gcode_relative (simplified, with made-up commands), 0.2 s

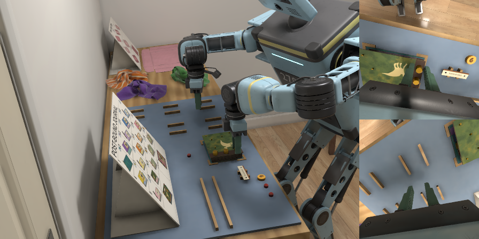R 427 -226 103, 0 0 -100, 52 85 0, 29. L 441 75 52, 1 0 -100, 33 95 1, 26. Base. Camera 1072 1084 763, -35 -83 -44, -90 43 -9

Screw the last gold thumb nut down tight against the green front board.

T2 G91 G1 X0.0 Y0.0 Z0.0 A-0.1 B0.1 C25.6 S26.0
